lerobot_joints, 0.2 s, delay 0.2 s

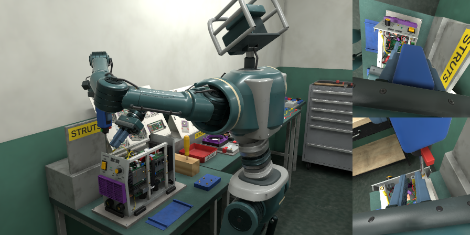R joints 78 -10 -85 70 -98 43 -7, 436 296 1082, 8 76 -64, 99 -10 0, 15. L joints 111 58 -93 94 -77 103 -51, 462 316 1193, 0 0 -100, 100 2 0, 43. Torso joints 488. Base. Camera -421 1026 1480, 59 -77 -26, -80 -60 -2
{"right_j1.pos": 78.4, "right_j2.pos": -10.2, "right_j3.pos": -84.7, "right_j4.pos": 70.1, "right_j5.pos": -97.9, "right_j6.pos": 42.9, "right_j7.pos": -7.0, "right_grip.pos": 14, "left_j1.pos": 110.6, "left_j2.pos": 57.6, "left_j3.pos": -92.9, "left_j4.pos": 94.4, "left_j5.pos": -77.5, "left_j6.pos": 103.4, "left_j7.pos": -50.8, "left_grip.pos": 39, "t1.pos": 487.8, "forward.pos": 0.0, "left.pos": 0.0, "turn_left.pos": 0.0}

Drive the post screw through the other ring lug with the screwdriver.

{"right_j1.pos": 78.4, "right_j2.pos": -10.3, "right_j3.pos": -84.7, "right_j4.pos": 69.9, "right_j5.pos": -97.8, "right_j6.pos": 42.9, "right_j7.pos": -7.1, "right_grip.pos": 14, "left_j1.pos": 110.4, "left_j2.pos": 57.7, "left_j3.pos": -93.0, "left_j4.pos": 94.5, "left_j5.pos": -77.6, "left_j6.pos": 103.1, "left_j7.pos": -50.9, "left_grip.pos": 30, "t1.pos": 487.7, "forward.pos": 0.0, "left.pos": -0.1, "turn_left.pos": 0.0}
